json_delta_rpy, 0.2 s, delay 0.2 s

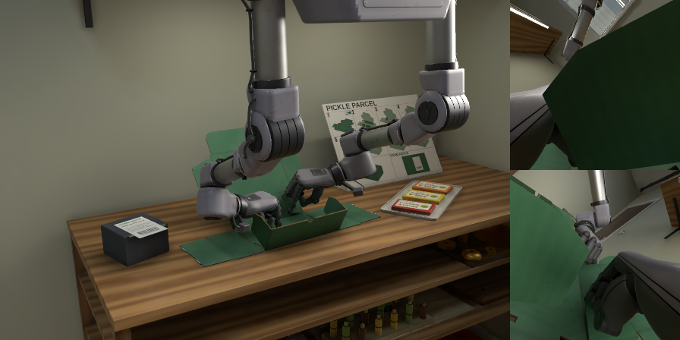R 339 -62 38, 40 43 -81, 15 84 52, 0, tips 21 44 80, 20 48 125, 5 44 74, -11 40 66, -27 37 60. L 297 22 12, 17 -53 -83, 1 84 -54, 0, tips 21 -44 80, 21 -50 125, 5 -43 74, -11 -40 66, -27 -37 60. Base. Camera -748 745 525, 81 -52 -27, -54 -84 -3

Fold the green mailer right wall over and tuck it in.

{"right": {"position": {"x": -17.2, "y": -24.4, "z": 24.6}, "rotation": {"roll": -2.7, "pitch": 4.4, "yaw": 3.9}}}
